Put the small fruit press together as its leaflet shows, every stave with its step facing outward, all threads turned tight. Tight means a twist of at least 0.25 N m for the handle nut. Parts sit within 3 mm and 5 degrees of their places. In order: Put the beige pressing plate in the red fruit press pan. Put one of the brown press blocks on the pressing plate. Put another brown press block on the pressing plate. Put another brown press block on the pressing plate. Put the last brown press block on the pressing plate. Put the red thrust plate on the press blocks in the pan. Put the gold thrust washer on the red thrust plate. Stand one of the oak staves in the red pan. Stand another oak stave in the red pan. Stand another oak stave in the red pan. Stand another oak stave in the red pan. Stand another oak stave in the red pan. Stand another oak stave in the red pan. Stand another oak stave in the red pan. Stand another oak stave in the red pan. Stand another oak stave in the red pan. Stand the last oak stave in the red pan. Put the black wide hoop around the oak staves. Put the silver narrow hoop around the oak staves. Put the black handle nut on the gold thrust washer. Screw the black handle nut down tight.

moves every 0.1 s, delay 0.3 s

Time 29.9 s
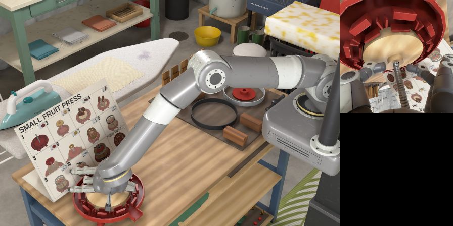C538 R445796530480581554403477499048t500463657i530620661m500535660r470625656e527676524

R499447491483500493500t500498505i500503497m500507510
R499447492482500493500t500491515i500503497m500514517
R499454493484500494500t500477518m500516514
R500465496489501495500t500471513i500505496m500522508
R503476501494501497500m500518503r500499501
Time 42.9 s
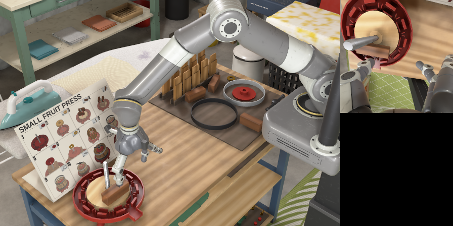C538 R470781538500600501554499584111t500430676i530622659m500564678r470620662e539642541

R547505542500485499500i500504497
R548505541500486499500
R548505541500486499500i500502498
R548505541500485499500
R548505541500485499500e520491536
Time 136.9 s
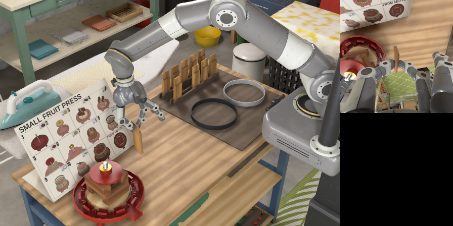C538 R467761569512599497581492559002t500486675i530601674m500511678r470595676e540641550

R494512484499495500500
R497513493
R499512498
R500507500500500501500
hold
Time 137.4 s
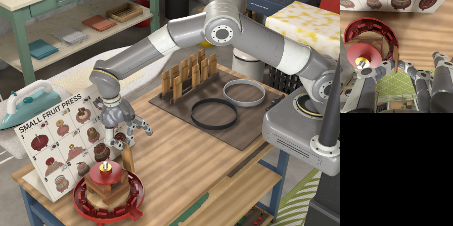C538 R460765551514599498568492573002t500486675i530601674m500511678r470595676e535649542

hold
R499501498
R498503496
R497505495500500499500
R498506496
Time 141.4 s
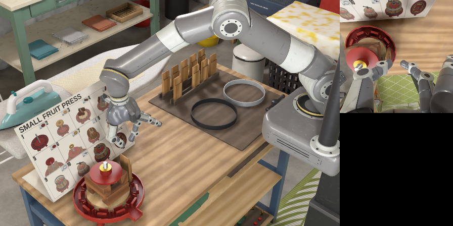C538 R462764557505600505576493565020t500477676i530624658m500521678r470625657e540641539

R514504559500517501500
R513504559500518501500
R513504559500518502500
R513504559500517502500e501502530
R514504559500517501500
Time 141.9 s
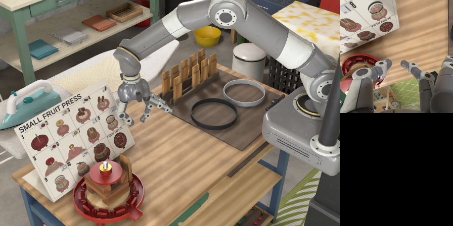C538 R470765588504600502593495538022t500476676i530623659m500522678r470625657e541640552

R514504559500517501500
R513504559500517502500
R513503559500517502500
R514503559500518502500
R514504559501518502500
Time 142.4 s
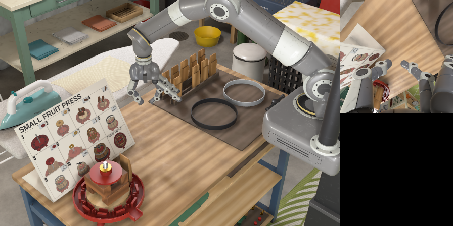C538 R477767618502600500600498508023t500476676i530623659m500522678r470625657e541643568

R513504559501517502500
R513504558501517502500
R514504559501517502500
R513504559501517502500
R513504558501517502500
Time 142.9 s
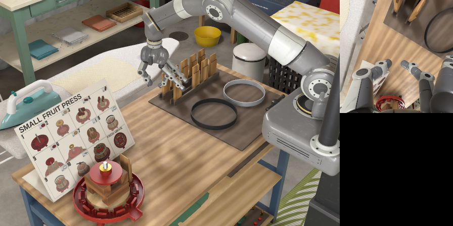C538 R485768654499600500596501471023t500476676i530623659m500522678r470625657e541651585

R512504553501516502500
R511504547502514501500
R508508535502510501500
R505512524501507501500
R503513513501504501500
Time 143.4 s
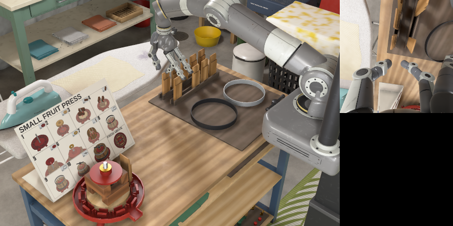C538 R493770685497600502581503442023t500476676i530623659m500522678r470625657e544666603

R501511505
R500507500
hold
hold
hold
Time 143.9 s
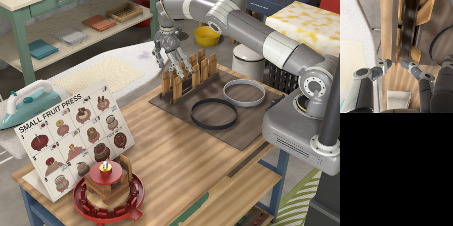C538 R495775694497600503575505435023t500476676i530623659m500522678r470625657e546676611

R500505500
R500510500500501500500
R500516500
R500518500t500504500i500502498m500495500
R501517500t500505500m500494500
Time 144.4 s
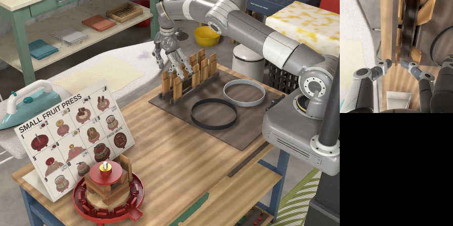C538 R495777694496600504575505435023t500476676i530623659m500522678r470625657e546677611

R501512501m500494500
R501506500t500505500m500494499
Rt500505500m500494499
R500501500t500505500m500494500
Rt500505500m500495500
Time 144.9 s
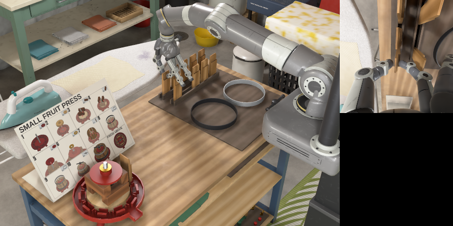C538 R495784694497600503575505434014t500480676i530622659m500517679r470625657e546681612

Rt500502499m500497498
Rt500506497i500499500m500489494r500496503
Rt500511495i500496504m500482491r500493506
Rt500512495i500493506m500481491r500493506
Rt500512495i500493505m500481491r500492506
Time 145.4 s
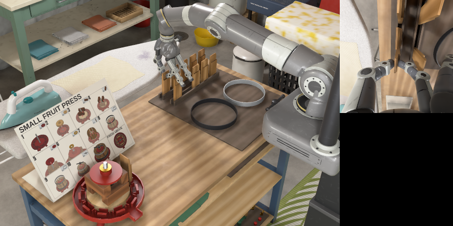C538 R495784694496600504575505434005t500484676i530622660m500512678r470625657e546681612

Ri500493505r500492506
R500500500i500493505r500492506
R500495500i500493505r500492505
R500489500r500492505
R500480499i500498501r500493504
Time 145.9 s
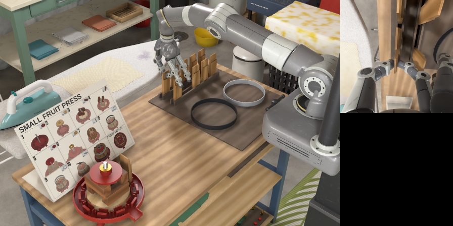C538 R496784694497600504575505434002t500485675i530612667m500511677r470614665e546682612

R499473496500498500500i500501499r500493504
R495475488500494500500
R492483477499490500500i500498501m500481491r500495502
R488489465498485500500
R484492455498480500500i500496502r500497501
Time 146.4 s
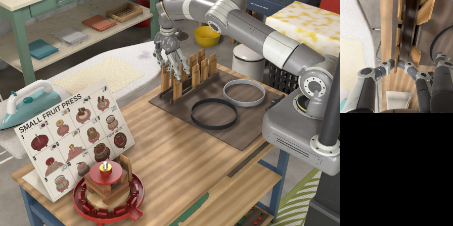C538 R495776693496600504576505435002t500485675i530606671m500511677r470603673e546676610

R482493447498477499500i500497502r500496502
R481492443498475499500i500497502
R480492443498474499500
R480492443498474499500i500499500r500499500e499480476
R480492443498475498500e499483476
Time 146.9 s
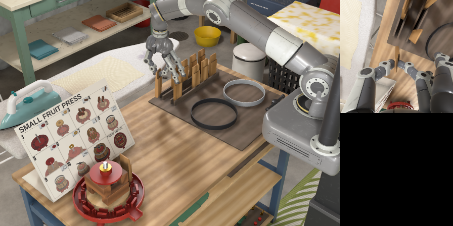C538 R488769673495600500592504462002t500485675i530603673m500511677r470597675e543661598

R480492443498475498500e498486477
R479492442498475498500i500498501e498488477
R480492442498475498500i500496502
R480492443499474499500
R480492443499474499500
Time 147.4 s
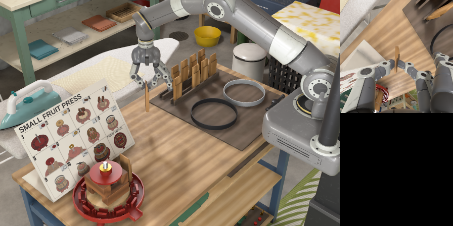C538 R476764641498600496599502511002t500485675i530601674m500511677r470594676e541650584

R480492442499475498500
R480493442499475497500
R480493443499475498500
R480493443499475498500i500498500
R480492443499475498500
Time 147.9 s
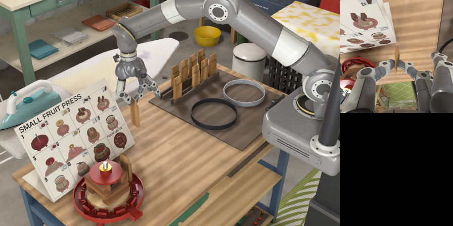C538 R465759609504600495582500557002t500485675i530598675m500511677r470594676e539645571

R480493442500474498500i500498501
R480494443500475498500
R482498446500477499500
R485508456500481499500
R489520467500485499500
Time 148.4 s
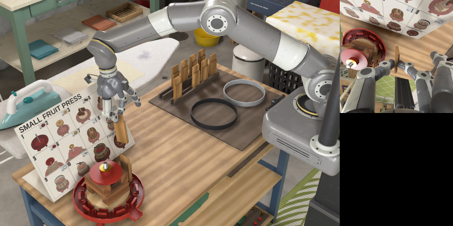C538 R453754577510599497545498589002t500485675i530596676m500511677r470594676e535648558

R492529479500490500500
R496532489500495500500
R499525497
R500516500
R500507501
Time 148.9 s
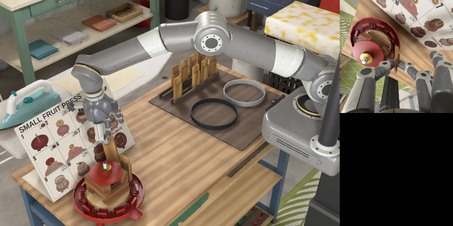C538 R445763554512599502512496599002t500485675i530595677m500511677r470594676e529659548

hold
hold
R500501498499500501500
R501503496
R501505495499500500500
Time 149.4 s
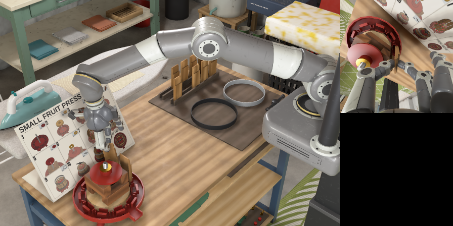C538 R445769554512599502511497599002t500485675i530595677m500511677r470594676e527663548

R501506495499501499500
R500507498
R500506500
R499504500
R498502500
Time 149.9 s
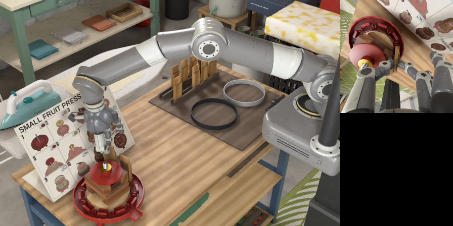C538 R445771552512599500512498599002t500485675i530595677m500511677r470594676e527664548

R498502500500500501500
R499502501500500503500
R502502500500500503500
R504502500500500503500
R505504499500500504500
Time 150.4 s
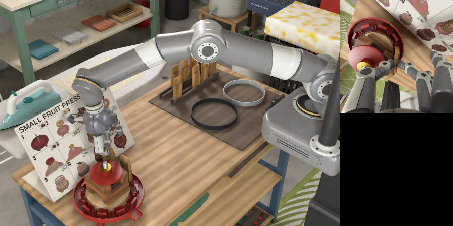C538 R444772552511599500512498599002t500485675i530595677m500511677r470594676e527665548

R507506499501500505500
R507506499501500505500
R507505500500500504500
R504503500500500503500
hold
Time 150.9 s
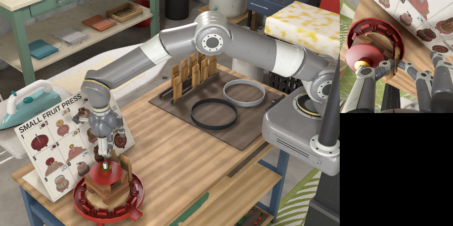C538 R446774552504600501512498599002t500485675i530595677m500511677r470594676e530658547

hold
hold
Rt500506498m500490496
R501500500t500500501m500499500
Rt500498500m500501500
Rt500497500m500502500
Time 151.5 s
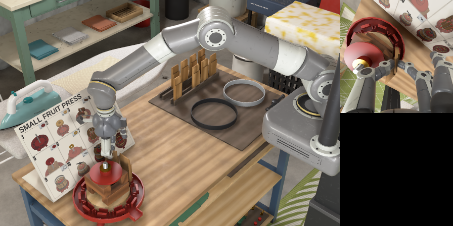C538 R448775552500600501512499599002t500485675i530595677m500511677r470594676e531654547

Rt500497499m500503499
hold
Ri500505497m500503500r500506497
R500500500t500499500i500517491r500518491
R500495500t500499501i500522486m500502501r500520489
